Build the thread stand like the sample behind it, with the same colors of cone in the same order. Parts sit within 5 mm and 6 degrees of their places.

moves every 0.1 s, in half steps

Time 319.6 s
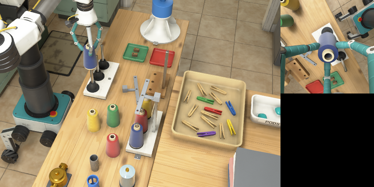C548 R456738522499600500472500596039t500476699i524514700m478513699e402676450

R498522501
R499532503
R499548503
R499564503
R499584503499500498500
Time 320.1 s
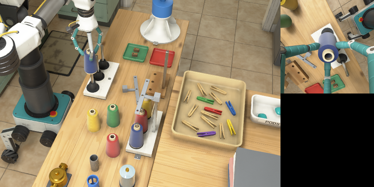C548 R456746522499600500472500596039t500476699i524514700m478514699e402679450

R499600503i482493494
R496604501
R496598501
R497580503
R497562503
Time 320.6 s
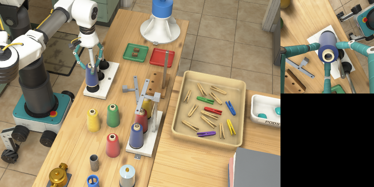C548 R456765522500600500472500596039t500476699i523514699m478514699e400689451

R499542503
R499530503
hold
hold
hold
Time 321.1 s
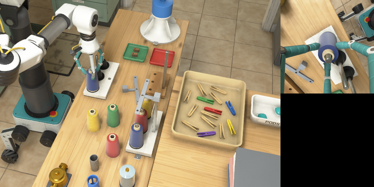C548 R457772522500600500472500596039t500476699i523514699m478514699e399692451

R496498501
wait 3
R499498503t500509497i483493495m516493495
R499500503t500504499i492497498m508497498
Rt500499500i501500500m500500501
R499498503i501500500m499500500
R499494503t500498500i501501500m499501500
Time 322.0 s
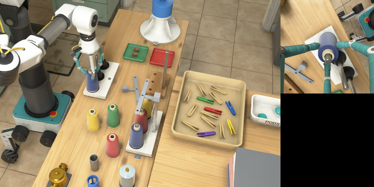C548 R456772522500600500472500596042t500475699i525515699m476514700e399692451

R499476503t500498500i501501500m498501500
R499452503t500497500i502502500m497502500e497472493
R502422495t500490500i507504500m493504500
R507404480t500490501m493504500
R519418443
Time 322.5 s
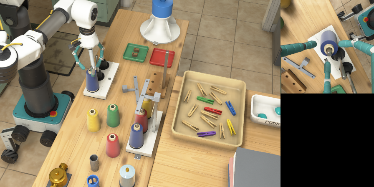C548 R457762521500600500472500596058t500465699i531518699m470518700e399687450

R530442405
R540470375t500499500m499500500
R544484363
R547494360
R547498360
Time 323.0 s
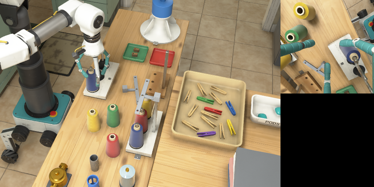C548 R464755498500600500472500596062t500462700i532519699m468519700e389680446

R547502360
R545504359
R547504360e490488495
R547506360
R547510360
